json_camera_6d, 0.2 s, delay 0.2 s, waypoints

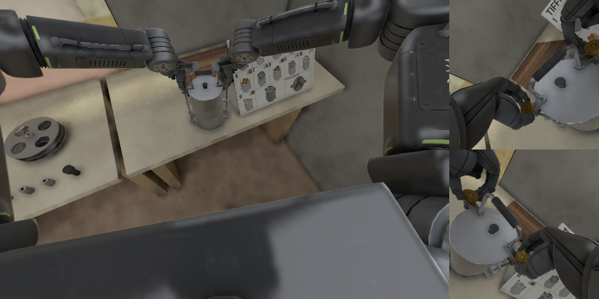R 7 -245 588, 1 48 88, -34 -83 45, 18, tips 11 25 104, 20 54 105, 5 56 105, -8 34 52, -18 33 47. L -149 -227 579, -1 47 88, 9 88 -47, 18, tips 13 -24 104, 20 -55 105, 5 -54 104, -8 -34 52, -18 -33 48. Base. Camera 617, 0 -46 -89
{"right": {"position": [0.007, -0.245, 0.588], "rotation": [-0.942, 0.299, -0.155, -0.337, -0.827, 0.450], "gripper": 0.018, "thumb": [0.011, 0.025, 0.104], "index": [0.020, 0.054, 0.105], "middle": [0.005, 0.056, 0.105], "ring": [-0.008, 0.034, 0.052], "little": [-0.018, 0.033, 0.047]}, "left": {"position": [-0.149, -0.227, 0.579], "rotation": [0.996, -0.076, 0.047, 0.089, 0.881, -0.465], "gripper": 0.018, "thumb": [0.013, -0.024, 0.104], "index": [0.020, -0.055, 0.105], "middle": [0.005, -0.054, 0.104], "ring": [-0.008, -0.034, 0.052], "little": [-0.018, -0.033, 0.048]}, "base": [0.000, 0.000, 0.000]}

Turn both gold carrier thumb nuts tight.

{"right": {"position": [0.006, -0.247, 0.587], "rotation": [-0.914, -0.360, 0.187, 0.406, -0.814, 0.416], "gripper": 0.003, "thumb": [0.015, 0.042, 0.098], "index": [0.018, 0.044, 0.102], "middle": [0.004, 0.046, 0.101], "ring": [-0.008, 0.034, 0.050], "little": [-0.018, 0.033, 0.045]}, "left": {"position": [-0.150, -0.229, 0.578], "rotation": [0.785, 0.551, -0.283, -0.619, 0.701, -0.353], "gripper": 0.003, "thumb": [0.015, -0.043, 0.097], "index": [0.019, -0.043, 0.101], "middle": [0.005, -0.046, 0.102], "ring": [-0.008, -0.034, 0.049], "little": [-0.017, -0.033, 0.045]}, "base": [-0.001, 0.000, 0.001]}
